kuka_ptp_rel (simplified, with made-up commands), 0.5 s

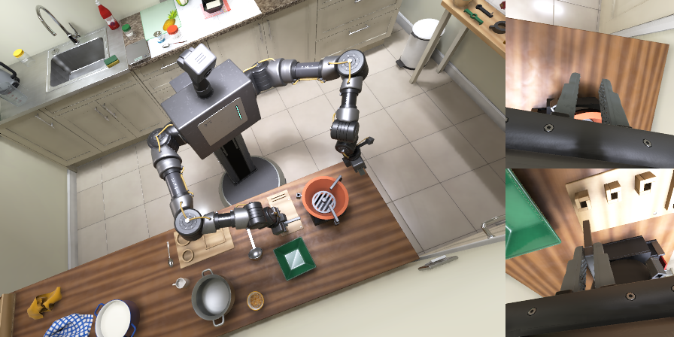R joints 89 16 -102 88 -58 0 89, 573 -38 151, 11 32 -94, -95 30 -1, 11. L joints 112 38 -124 101 -68 -12 39, 607 364 238, 36 21 -91, 88 -39 27, 26. Torso joints 795. Base. Camera 833 -136 1348, -43 11 -89, 56 81 -18

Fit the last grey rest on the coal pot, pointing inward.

R: PTP_REL {A1 3.75, A2 -12.78, A3 5.94, A4 5.80, A5 -10.27, A6 -9.61, A7 38.90}
R: GRIP(0.0)
L: PTP_REL {A1 -0.81, A2 -0.20, A3 -0.17, A4 -0.25, A5 0.51, A6 -0.60, A7 0.03}
SET_torso({t1 6.8})
